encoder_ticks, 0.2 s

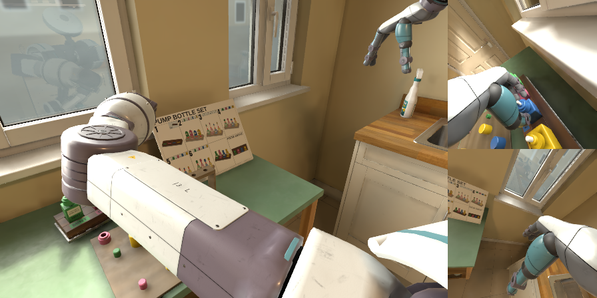R joints 128 53 -54 104 -105 105 -136, 706 -281 1320, 0 0 -100, 100 0 0, 119, tips 21 -14 152, 30 130 154, 6 130 155. L joints 129 43 -109 55 71 -106 125, 852 594 973, -1 3 -100, 45 -89 -3, 43, tips 21 -26 153, 34 -90 155, 9 -90 154. Torso joints 395. Base. Camera 36 400 1455, 86 -21 -46, -24 -97 -2
3499,2647,1435,3233,856,3245,498,119,21,-14,152,30,130,154,6,130,155,3511,2542,812,2677,2852,842,3465,43,21,-26,153,34,-90,155,9,-90,154,395,0,0,2048

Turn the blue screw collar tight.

3500,2646,1436,3234,857,3246,500,119,21,-14,152,30,130,154,6,130,155,3497,2501,813,2591,2884,796,3515,43,21,-26,153,34,-89,155,9,-89,154,395,0,0,2048
